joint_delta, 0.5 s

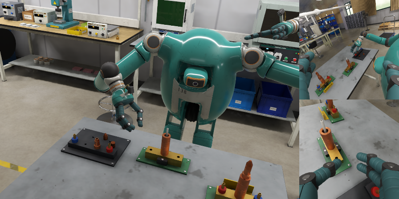R joints 42 44 -6 112 -107 81 -112, 514 -151 143, 39 63 -67, 88 -46 9, 28, tips 0 -23 146, 12 22 147, -12 22 147. L joints 40 75 90 144 -39 93 -64, 132 241 450, 67 -72 -19, -73 -59 -34, 126, tips 0 75 145, 12 -74 147, -12 -74 147. Torso joints 469. Base. Camera 1267 120 681, -85 -25 -47, -31 95 6

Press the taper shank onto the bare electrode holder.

R635557414380508655449500t500500500i500500500m500500500 L501502501499501499501500 B500500500
